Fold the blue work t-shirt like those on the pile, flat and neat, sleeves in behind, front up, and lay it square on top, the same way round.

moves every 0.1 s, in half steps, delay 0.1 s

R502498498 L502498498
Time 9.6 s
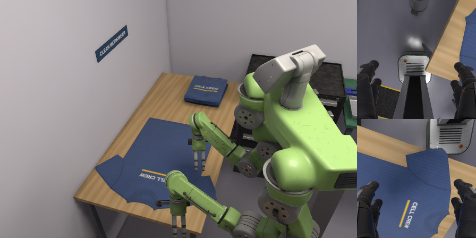C540 R516789516500600500500500400126t518426647i518574647m482574647r482426647e572753470 L489789427500600500500500600126t518574647i518426647m482426647r482574647e552741385

B499498499
L502500498 B496492495
B492483491
B488474486
B484467482
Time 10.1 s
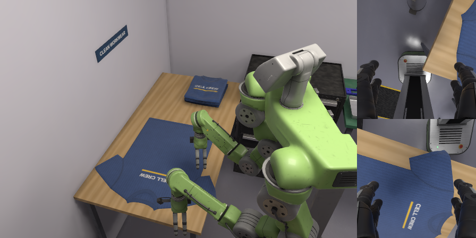C540 R521789523500600501498501400126t518426647i518574647m482574647r482426647e576753477 L492789435501600501502499600126t518574647i518426647m482426647r482574647e554741393

B481460478
B478454475
B475450472
B473447470
B472444469
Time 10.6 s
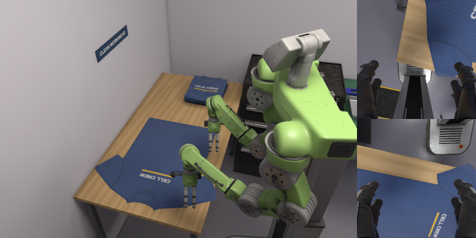C540 R544789555500600500488500401126t518426647i518574647m482574647r482426647e594753503 L507789471500600500512500599126t518574647i518426647m482426647r482574647e564741421

B471441468
B471441467
B471443468
B473445470
B475448471
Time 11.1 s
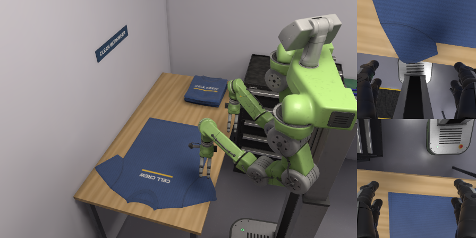C540 R577789591500600499476499403126t518426647i518574647m482574647r482426647e620753532 L530789512500600500524500597126t518574647i518426647m482426647r482574647e580741455

B477453473
B479458477
B483464481
B487472485
B490480488
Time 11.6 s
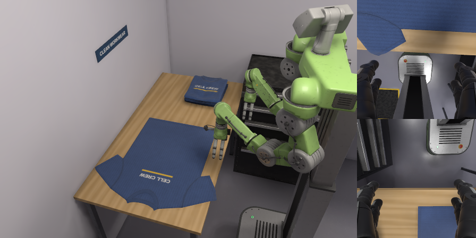C540 R602789613500600500468499405126t518426647i518574647m482574647r482426647e640753551 L548789537500600500532500595126t518574647i518426647m482426647r482574647e594741477

B494488493
hold
hold
hold
hold
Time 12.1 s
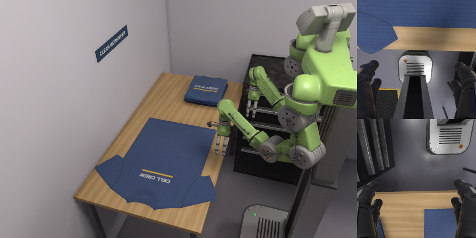C540 R605789614500600500467500406126t518426647i518574647m482574647r482426647e643753553 L550789540500600500533500594126t518574647i518426647m482426647r482574647e596741480

hold
hold
R504500501
hold
hold
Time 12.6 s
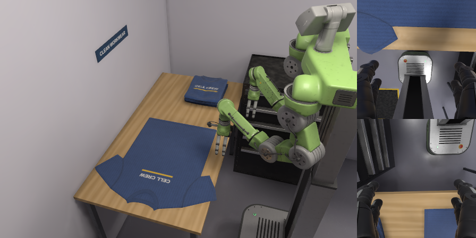C540 R605789615500600500467500406126t518426647i518574647m482574647r482426647e642753553 L551789541500600500533500594126t518574647i518426647m482426647r482574647e596741480

R492500497500496500500t500501500i500499500m500499500r500501500 L493502491500496500500t500499500i500501500m500501500r500499500
R484504499500492500500t500507500i500494500m500494500r500506500 L486506485500492500500t500493500i500507500m500507500r500493500
R477508502500486500500t500512500i500488500m500488500r500512500e496500510 L479508482500486500500t500488500i500512500m500512500r500488500
R471512503500482500500t500511500i500489500m500489500r500511500e494496511 L471510479500482500500t500489500i500512500m500512500r500489500
R463514504500478500500t500509499i500489499m500489499r500511499e491498517 L464514471500478500500t500491500i500511500m500511500r500489500
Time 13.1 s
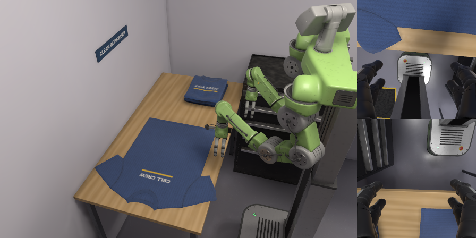C540 R600791616501600500476500403110t518437647i518563647m482563647r482437647e641753556 L546791537501600500524500597110t518563647i518437647m482437647r482563647e595742479

R455516502502474502500t500506500i500489500m500489500r500511500e486502520 L457518466500474500500t500494500i500511500m500511500r500489500
R446518505502470502500t500505500i500489500m500489500r500511500 L452520461500470502500t500495500i500511500m500511500r500489500
R442518504500468500500t500505500i500488500m500488500r500512500 L446520458500468502500t500495500i500511500m500511500r500489500
R442520506500468500500t500507500i500489500m500489500r500511500 L444520458500468502500t500493500i500510500m500510500r500489500
R442522506502468502500t500508500i500496500m500496500r500504500 L445522456500468500500t500492500i500504500m500504500r500496500
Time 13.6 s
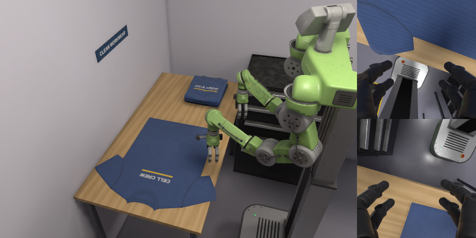C540 R585797617501600499504499400084t518447647i518547647m482547647r482453647e635754563 L532797527501600500496500600085t518554647i518453647m482453647r482547647e591745479

R442520506502466502500t500508500i500496500m500496500r500504500 L447522456500466502500t500492500i500504500m500504500r500496500
R442520504500466502500t500502500i500499500m500499500r500501500 L446522458500466502500i500501500m500501500r500499500
R442520504500468502500t500506500i500484498m500484498r500516498 L446522458500468502500t500495500i500515499m500515499r500485499
R442520506502466502500t500499500i500499500m500499500r500501500 L444522458500468502500t500501500i500502500m500502500r500498500
R442520506502466502500t500504500 L444520458500466502500t500497500
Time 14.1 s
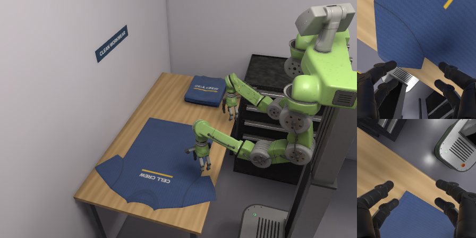C540 R569803619501600500536499407065t518455647i518536646m482536646r482464646e626755570 L516803515501600500465500594066t518545647i518463647m482463647r482537647e584747478

R442520506502468502500 L447520456500466502500
R442520506502466502500 L447522456500468502500
R444520506500466502500 L446522458500468502500
R442520506500468502500 L446520458500466502500
R442520506502468502500 L447520456500466502500
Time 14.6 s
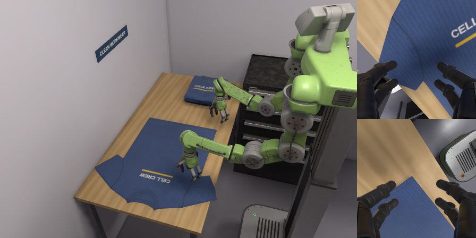C540 R552809621501600499563499422070t518457647i518543647m482543647r482457647e614753577 L501810504501600500437500578069t518543647i518458647m482458647r482542647e573747478

R442520506502466502500 L446520458500466502500
R444520506500466502500 L444520458500468502500
R442520506500466502500 L444520458500468502500
R444520506502468502500 L446520458500466502500
R448518507502470502500 L452520461500470502500
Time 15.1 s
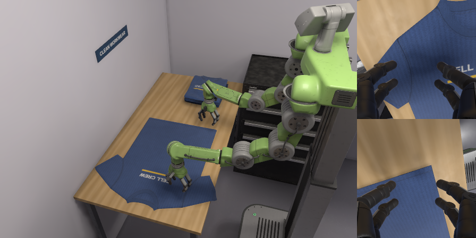C540 R536816623501600500584499446070t518457647i518543647m482543647r482457647e601748582 L485816493501600500416501554069t518543647i518458647m482458647r482542647e560744476

R452516506502472502500 L458516464500474502500
R461512505502476502500 L463512469502476502500
R469510503500480502500 L470510476502480502500
R477508502500486502500 L479508482500486502500
R486504502502490502500 L486504485500490502500
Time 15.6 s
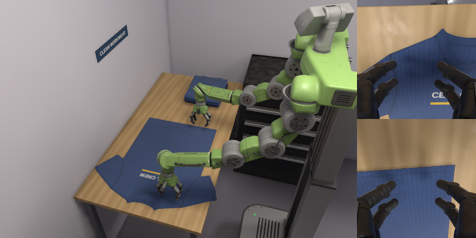C540 R525820624501600500594499465070t518457647i518543647m482543647r482457647e591742587 L475820485500600500406500535069t518543647i518458647m482458647r482542647e550740474

R496502501
R500498500 L500498498500498500500
hold
hold
hold
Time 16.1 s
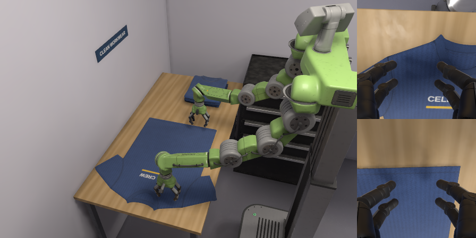C540 R524820624500600500594500467070t518457647i518543647m482543647r482457647e590742587 L474820484500600500406500533069t518543647i518458647m482458647r482542647e549739474

hold
R504498501 L504498499
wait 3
R502504498 L504504501
R502512498 L504512501
R502520498 L504518501
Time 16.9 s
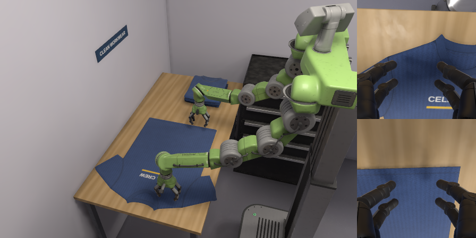C540 R524821624500600500594500467070t518457647i518543647m482543647r482457647e590742587 L475821484500600500406500533069t518543647i518458647m482458647r482542647e549739474

R502524500 L504522501
R502524500 L504526499
R502526500 L504526499
R502526500500498502500 L504526501500500502500
R502526498 L504524501
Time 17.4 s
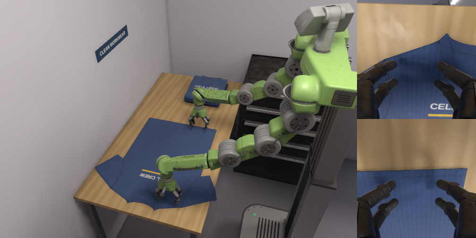C540 R524828625500600500594500467070t518457647i518543647m482543647r482457647e588741588 L475829484501600500406500533069t518543647i518458647m482458647r482542647e547739474

R504522499500500500500 L504518501
R502514500 L506514499
L504506499
hold
hold
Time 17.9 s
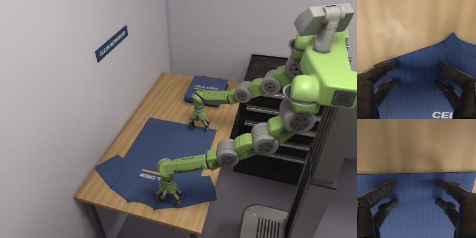C540 R524833625500600500594500467070t518457647i518543647m482543647r482457647e586739590 L475833485500600500406500533069t518543647i518458647m482458647r482542647e545738475

hold
hold
hold
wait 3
R504500499 L504498499
L504500499
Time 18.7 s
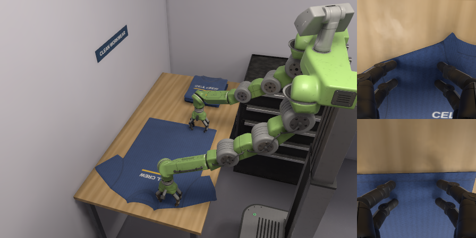C540 R524833625500600500594500467070t518457647i518543647m482543647r482457647e585739590 L475833485500600500406500533069t518543647i518458647m482458647r482542647e546738474

R504500499 L504504499
R505502497 L504504499
L504504499
R502500498 L504504499
R502500498 L502504498
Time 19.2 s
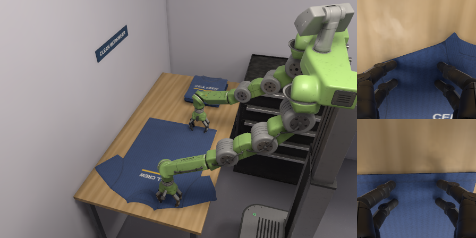C540 R524834625500600500594500467070t518457647i518543647m482543647r482457647e585738590 L475835484500600500406500533069t518543647i518458647m482458647r482542647e544738475

R504500499
R504500499 L504502499r500501500
R502500498
R502500498 L504504499
R502502498 Lr500502500
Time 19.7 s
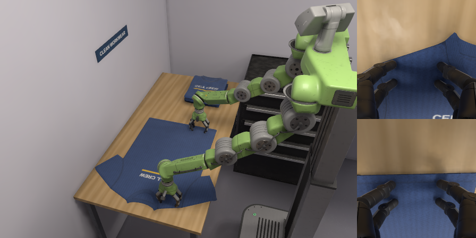C540 R524835625500600500594500467070t518457647i518543647m482543647r482457647e584738590 L475835485500600500406500533069t518543647i518457647m482457647r482542647e543736475

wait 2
Lr500502500
Lt500501500
Lt500501499m500501500
Rr500499500 Li500500499r500502500
R502502498
Lr500503500
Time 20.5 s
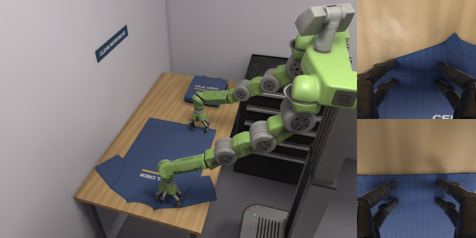C540 R524835625500600500594500467070t518457647i518543647m482543647r482458647e583737591 L475835485500600500406500533070t518543646i518457646m482457646r482543646e543736475

R505502497
Rt500504500i500494500m500494500r500506500 Lt500496500i500505500m500505500r500495500
R505504497t500514498i500480497m500480497r500520497 Lt500488499i500518498m500517498r500482498
Rt500523496i500467493m500467493r500533493 Lt500479497i500529495m500529495r500471495
R505504497t500522495i500469492m500469492r500531492 L506504499t500481497i500526495m500527495r500473495
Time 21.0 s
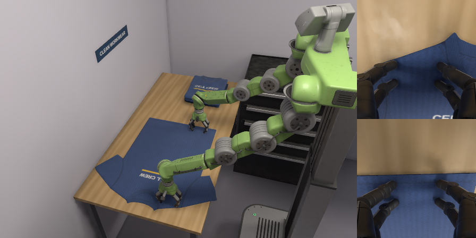C540 R523835625500600500594500467052t518465646i518533646m482533646r482467646e583737591 L475835485500600500406500533054t518536646i518466645m482465645r482535646e543736475

Rt500512497i500483495m500483495r500518495 Lt500487498i500515497m500516497r500484497
Rt500497501i500505502m500505502r500496502 L506500499t500493500i500505501m500506500r500494500
Rt500484504i500522506m500522506r500478506 L506500499t500497501i500499502m500499502r500500502
Rt500481504i500526506m500525506r500475506 L506502499t500500502i500497503m500497503r500503503
Rt500483503i500521504m500523504r500476504
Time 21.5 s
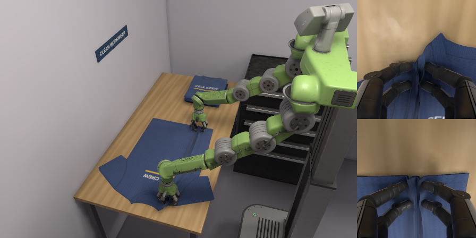C540 R523835625500600500594500467035t518472645i518523644m482524644r482477644e583737591 L475836485499600500406499533019t518519644i518485643m482485643r482515643e543736475

Rt500488502i500515502m500517502r500482502 Lt500501502i500497502m500497502r500503502
Rt500493501i500511501m500513501r500486500 Lm500497502
Rt500498500r500490500 Li500498501r500503501
Rt500503499i500499500m500499500r500502500 Lt500503501i500497501m500495501r500504501
Rt500504499i500496500m500496500r500504500 Lt500508502i500491502m500490502r500510502
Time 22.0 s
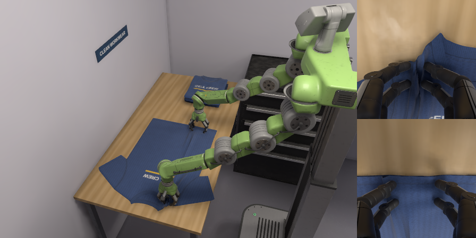C540 R523835625500600500594500467066t518458647i518540647m482541647r482456647e583736591 L474835485499600500406499533021t518519645i518482645m482483645r482517645e542736475

R507506497t500505500m500495500 L509504497t500514502i500485502m500484502r500516502
Rt500504500i500496500r500505500 Lt500515501i500483501m500483502r500517502
Rt500505499i500492499m500492499r500509499 L509504497t500514500i500484500m500484501r500516501
Rt500518496i500474494m500474494r500527494 L506504499t500510500i500487500m500486501r500513500
R505504497t500528492i500460487m500460486r500540487 Lt500507500i500491500m500489501r500511500
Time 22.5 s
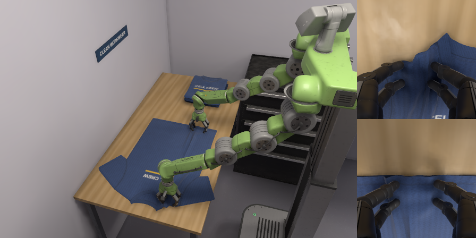C540 R524835625500600500594500467053t518465646i518535646m482535646r482464646e583736591 L475835484499600500406499533054t518535646i518466646m482468646r482532646e543736475

Rt500521495i500471491m500471491r500529492 Lm500491501
R502498498t500509498i500487496m500487496r500513496 Lt500496500i500503501m500500501r500498501
Rt500494503i500508505m500506504r500494504 Lm500503501r500496501
Rt500484505i500521508m500519507r500482506 Lr500495501
Rt500482504i500525507m500523506r500478506 Lt500499500i500501500m500501500r500499500
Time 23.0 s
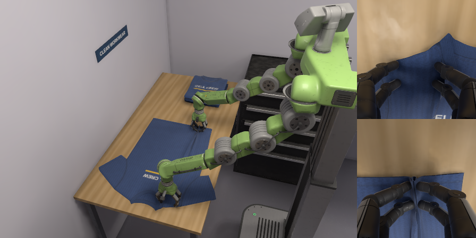C540 R524836625500600500594500467010t518483643i518510641m482511641r482488641e583737591 L475835485500600500406500533057t518536646i518463647m482465646r482536646e543736475

Rt500483503i500520504m500520504r500481504 Lt500488497i500518496m500518496r500482496
Rt500488502i500514502m500513502r500486502 L506504499t500477494i500534490m500533490r500467490
Rt500492501i500510501m500510501r500490501 Lt500473492i500538486m500538486r500462486
Ri500508501 Lt500483496i500522493m500522493r500478493
Rt500498500i500502500m500501500r500499500 L504500499t500494501i500504502m500506501r500494501
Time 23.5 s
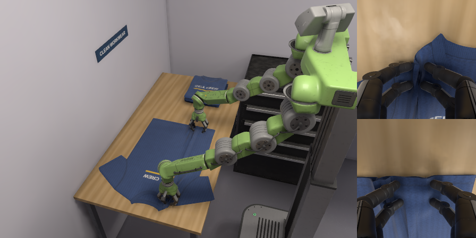C540 R523835625500600500594500467054t518463647i518533646m482533646r482465647e583737591 L475836484500600500406500533003t518513641i518494638m482491639r482510640e543737475

Rt500508499i500489499m500489499r500511499 L504500499t500499502i500497504m500502502r500498502
Rt500519496i500474494m500474494r500526494 L504502499t500500502i500496503m500500502r500500502
Rt500529491i500462486m500462486r500538486 Lt500501502i500496503m500500502r500500502
Rt500529489i500462482m500462482r500538482 Lt500502502i500496502m500498502r500502502
Rt500517495i500480492m500480492r500520492 Lt500509503i500491503m500491503r500509503
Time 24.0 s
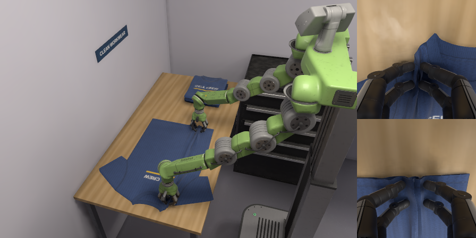C540 R524836625500600500594500467006t518485641i518506639m482508640r482490640e583737591 L475836485499600500406499533008t518512644i518489644m482489643r482511644e543736475

R502500498t500505501i500496502m500493500r500509500 L506502499t500516503i500484503m500483503r500517503
R502502498t500501502i500501504m500497502r500504502 Lt500518503i500483503m500481503r500519503
R502502498t500500502i500502503m500499502r500502502 Lt500516502i500484502m500482502r500517502
R505504497i500502502m500499501r500500501 Lt500512500i500487500m500485501r500514501
Rt500499501i500502502m500500501r500499501 Lt500508500i500490500m500488501r500511501
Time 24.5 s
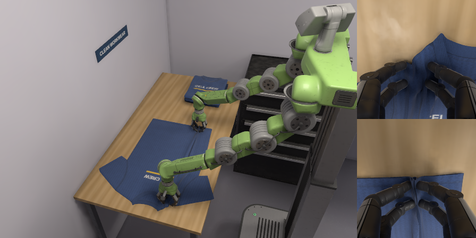C540 R523836625500600500594500467006t518486644i518508643m482510643r482491643e582736591 L475835485499600500406499533042t518530647i518472646m482473646r482528646e543736475

Rt500498502i500502502m500500502r500498502 L506504499m500491501
Rt500497502i500503502m500502502r500497502 Lt500497500i500503500m500501501r500499500
Rt500493502i500509502m500508502r500491502 L506506499i500504500r500496500
R507506497t500488502i500516502m500515502r500485502 Lt500495500m500504500
Rt500487502i500517502m500516502r500484502 Lt500495500i500504500
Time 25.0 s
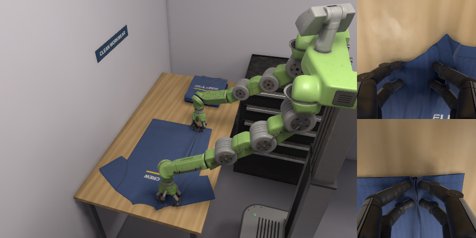C540 R523835625499600500594501467012t518484645i518512645m482513645r482487645e582736591 L475835485500600500406500533048t518532646i518468646m482468646r482531646e543736475

R507506497t500488502i500517502m500516502r500485502 L504504499t500488497i500517496m500517496r500483496
Rt500490501i500514501m500513501r500488501 Lt500476492i500535487m500535488r500466487
R509506495t500492501i500511501m500512501r500490501 Lt500470488i500542480m500542481r500458480
Ri500509501r500492501 L504502501t500481493i500525489m500526489r500475489
R511504496t500498500i500503501m500503501r500497501 L504500501t500493499i500508499m500511497r500489497
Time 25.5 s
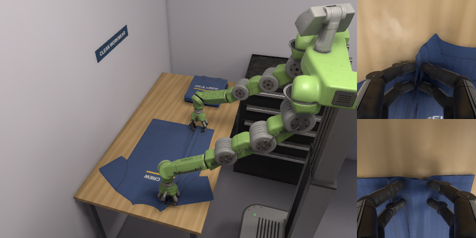C540 R523835625500600500594500467044t518470647i518530646m482529646r482470646e583736591 L475836484500600500406500533002t518512641i518494639m482491640r482509640e543736475

Rt500508498i500489498m500489498r500511498 L504500501t500498501i500502502m500504501r500495501
Rt500519495i500475493m500474493r500526493 L504502499t500500502i500499503m500501502r500499502
Rt500528490i500462485m500462484r500538484 L504504499t500501502i500498503m500500502r500500502
Rt500522492i500470488m500470487r500530487 Lt500502502i500497502m500499502r500502502
Rt500509498i500489497m500488497r500512497 Li500497502m500498502r500502502
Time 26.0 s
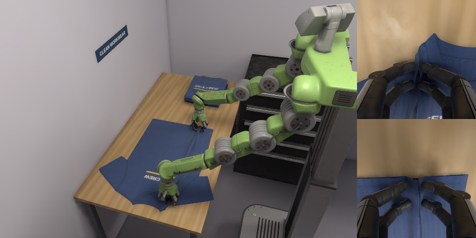C540 R524836625500600500594500467003t518488641i518507639m482509640r482491640e583737591 L475836485499600500406499533005t518511643i518490644m482489643r482510643e542736475

R503500496t500504501i500498502m500495501r500505501 Lt500503502r500502502
R503502496t500501502i500501503m500499502r500501502 Li500497502m500498502r500503502
R503504496t500500501i500502502m500499501r500500501 L509504497t500503502m500497502
Rt500499501i500502502m500500501r500499501
Rt500498501i500502501m500501501r500498501 L506506499t500503501i500497500m500496501r500503501
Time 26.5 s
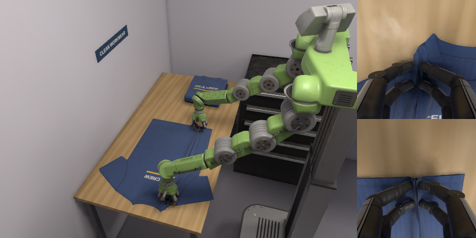C540 R524836625500600500594500467006t518488644i518510643m482510643r482490643e582736591 L475835484499600500406499533010t518513645i518488645m482489645r482512645e543736475

Rt500493502i500507502m500506502r500493502 Lt500507502i500493501m500492502r500507502
R505504497t500488503i500513503m500512503r500487503 Lt500511502i500489502m500488502r500512502
Rt500487503i500514503m500514503r500486503 Lt500512502i500489502m500487502r500513502
Rt500488502i500513502m500514502r500487502 L506506499t500511501i500490501m500487501r500513501
Rt500490502i500511502m500512502r500489502 L506506499t500509501i500491501m500489501r500511501
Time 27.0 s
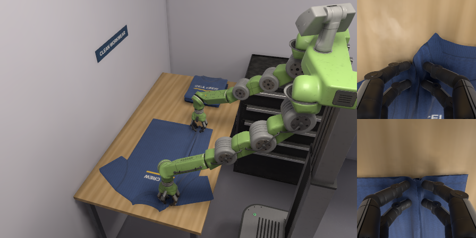C540 R523835625499600500594501467025t518479646i518520645m482519645r482480645e582735591 L475835485499600500406499533026t518522646i518480646m482480646r482520646e542736475

Ri500510502m500510502r500491502 L506504499i500492501m500491502r500509501
R509506495t500494501i500508502m500509502 Lt500505501i500493501m500492502r500507501
Rt500500499i500501501m500501501r500499501 Lt500501500i500500501m500498501r500501501
R509506495t500513496i500483495m500483495r500517495 Lt500486496i500520494m500517495r500481495
Rt500527490i500466485m500465485r500535485 Lt500473490i500538484m500535485r500463485
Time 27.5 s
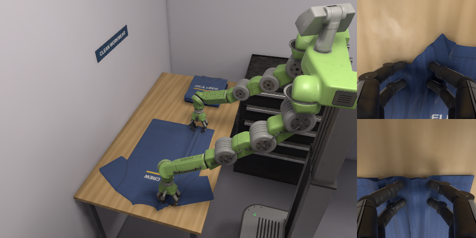C540 R523835625500600500594500467038t518472646i518526646m482526647r482473647e583736591 L475835485499600500406499533039t518528647i518473647m482474646r482527646e543736475

R507504497t500534484i500454473m500454473r500547473 Lt500465483i500547471m500546473r500453472
Rt500526487i500465479m500465479r500535479 L504500499t500474487i500534479m500534480r500466479
Rt500518492i500477489m500475487r500525487 Lt500482493i500523488m500525488r500475487
R507500497t500512496i500485494m500483493r500517493 L506500499t500489497i500516494m500517494r500482493
R507502497t500507498i500492498m500490497r500510497 L506502499t500494499i500509498m500509498r500489497
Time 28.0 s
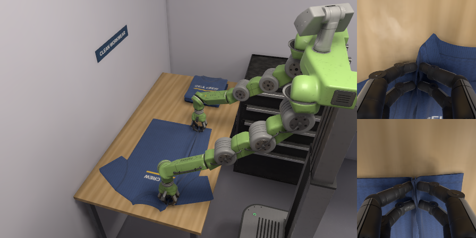C540 R523836625500600500594500467002t518489642i518507641m482508641r482491641e583737591 L475836485500600500406500533002t518511643i518493641m482492642r482510642e543736475

Rt500504500i500496500m500495499r500505499 Lt500497500i500505499m500505499r500494499
R504504499t500501500i500499501m500498500r500502500 Lt500499500i500502500m500502500r500496500
Rt500501500i500500501m500498500r500502500 Lt500499500i500501500m500502500r500497500
R505504497t500498502i500503502m500502502r500498502 L506506499t500502501i500497501m500498501r500501501
Rt500499501i500499501m500499501r500500501 Lt500505503i500491504m500493503r500506503
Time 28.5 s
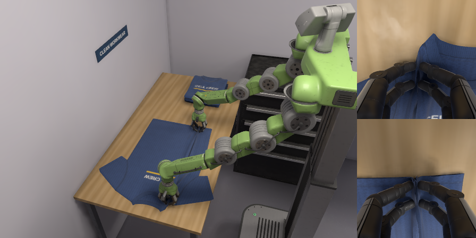C540 R523836625500600500594500467005t518489643i518509643m482510643r482490643e582735591 L475836485499600500406499533004t518511644i518491643m482490644r482510644e542736475

R507504497t500505499i500490497m500490497r500509497 Lt500506504i500491504m500492504r500507504
Rt500510496i500484493m500484493r500516493 L507504497t500503502i500499502m500498502r500502502
Rt500508497i500488495m500488495r500513495 Lt500497499i500507498m500506498r500494498
Rt500514494i500480490m500480490r500521490 Lt500490496i500517493m500516494r500484494
Rt500517492i500476487m500476487r500525487 Lt500484493i500523488m500523489r500477489
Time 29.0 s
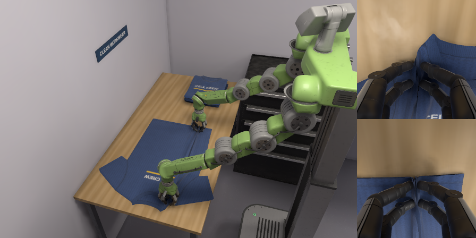C540 R523836625500600500594501467003t518489644i518508644m482509644r482491644e582736591 L475835485499600500406499533007t518512645i518489645m482489645r482511645e543736475

Rt500525485i500465476m500465476r500535476 L506504499t500479489i500531481m500531481r500469481
Rt500528483i500462472m500462472r500538473 Lt500473483i500538472m500539472r500462472
Ri500462472m500461472 Lt500472482i500540470m500540470r500460470
R507504497t500528482r500538472
hold
hold
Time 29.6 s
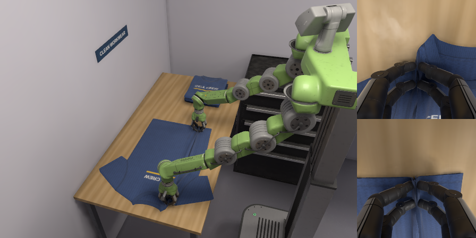C540 R523835625500600500594500467002t518490644i518507643m482508644r482491643e582736591 L475835485500600500406500533001t518509644i518492644m482492644r482508644e542736475

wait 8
R507498497 L506496499
R507490497 L506488499
R507478497 L504478499
R506466499 L505466497
R506458499 L505458497500502500500
